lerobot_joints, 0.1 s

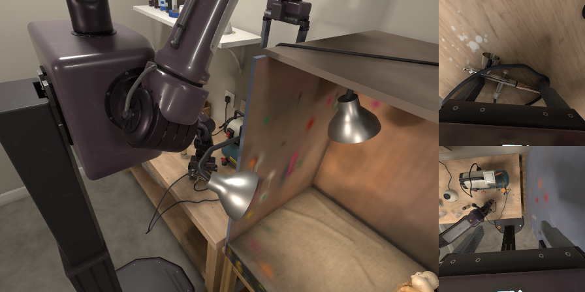R joints 151 0 -140 70 -81 72 136, 515 -89 660, 0 0 -100, 0 -100 0, 110. L joints 71 16 -133 73 -39 -6 -158, 425 135 13, 0 0 -100, 77 -64 0, 103. Torso joints 906. Camera -73 -554 850, 52 61 -60, 79 -61 7
{"right_j1.pos": 151.5, "right_j2.pos": -0.3, "right_j3.pos": -139.5, "right_j4.pos": 70.1, "right_j5.pos": -80.8, "right_j6.pos": 71.7, "right_j7.pos": 136.5, "right_grip.pos": 100, "left_j1.pos": 70.6, "left_j2.pos": 16.1, "left_j3.pos": -133.4, "left_j4.pos": 72.6, "left_j5.pos": -38.5, "left_j6.pos": -5.6, "left_j7.pos": -158.2, "left_grip.pos": 94, "t1.pos": 906.0}

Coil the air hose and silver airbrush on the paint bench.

{"right_j1.pos": 151.4, "right_j2.pos": 0.0, "right_j3.pos": -139.2, "right_j4.pos": 70.4, "right_j5.pos": -80.8, "right_j6.pos": 71.3, "right_j7.pos": 136.7, "right_grip.pos": 100, "left_j1.pos": 73.7, "left_j2.pos": 12.4, "left_j3.pos": -140.7, "left_j4.pos": 73.0, "left_j5.pos": -33.9, "left_j6.pos": -2.2, "left_j7.pos": -171.6, "left_grip.pos": 94, "t1.pos": 907.2}
